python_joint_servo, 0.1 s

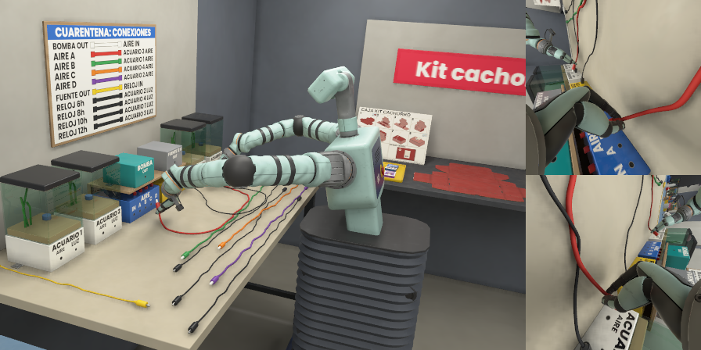R joints 88 59 -79 94 82 -39 -31, 651 -130 857, 65 -15 -75, 4 99 -16, 0, tips 13 31 104, 14 48 105, 5 38 53. L joints 89 76 -89 87 133 -33 -91, 651 286 857, 65 10 -75, 4 98 17, 0, tips 13 -31 104, 14 -46 105, 6 -38 53. Torso joints 164. Base. Camera -145 1646 1501, 29 -91 -30, -94 -32 7
right.servo_j([1.529, 1.025, -1.375, 1.633, 1.438, -0.683, -0.548])
right.gripper.move(0.000)
right.move_thumb(0.013, 0.031, 0.104)
right.move_index(0.014, 0.048, 0.105)
right.move_middle(0.005, 0.038, 0.053)
left.servo_j([1.556, 1.322, -1.557, 1.516, 2.321, -0.574, -1.587])
left.gripper.move(0.000)
left.move_thumb(0.013, -0.031, 0.104)
left.move_index(0.014, -0.046, 0.105)
left.move_middle(0.006, -0.038, 0.053)
torso.move(0.164)
base.move(0.000, 0.000, 0.000)

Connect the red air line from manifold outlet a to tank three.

right.servo_j([1.520, 1.012, -1.375, 1.612, 1.438, -0.672, -0.567])
right.move_thumb(0.014, 0.036, 0.103)
right.move_index(0.015, 0.042, 0.103)
right.move_middle(0.005, 0.038, 0.054)
left.servo_j([1.541, 1.303, -1.548, 1.492, 2.321, -0.572, -1.602])
left.move_thumb(0.014, -0.045, 0.099)
left.move_index(0.016, -0.033, 0.100)
